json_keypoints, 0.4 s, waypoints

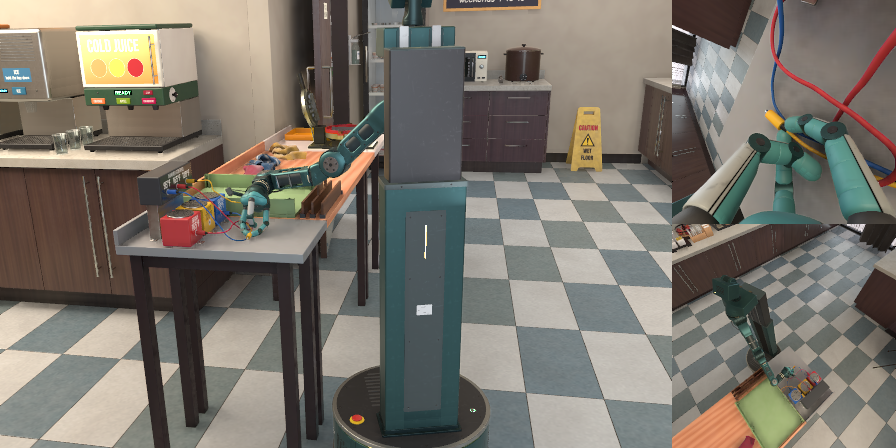R 84 504 15, -68 19 -71, 68 -19 -71, 17, tips 0 29 105, 9 5 150, -9 5 150. Base. Camera -1859 407 645, 95 -9 -30, -10 -99 -2
{"arm": {"points": [166.1, 481.2, 100.2, 71.8, 507.9, 28.6, 96.9, 500.9, 2.4], "thumb": [0.0, 29.1, 105.4], "index": [8.9, 5.1, 150.0], "middle": [-9.5, 5.5, 150.1]}, "base": [0.0, 0.0, 0.000]}

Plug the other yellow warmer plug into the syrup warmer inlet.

{"arm": {"points": [161.5, 486.8, 106.1, 71.7, 511.7, 29.7, 86.1, 506.1, 14.2], "thumb": [0.0, 29.1, 104.6], "index": [1.6, 1.7, 146.2], "middle": [-6.5, 5.0, 149.5]}, "base": [0.2, 0.0, 0.000]}
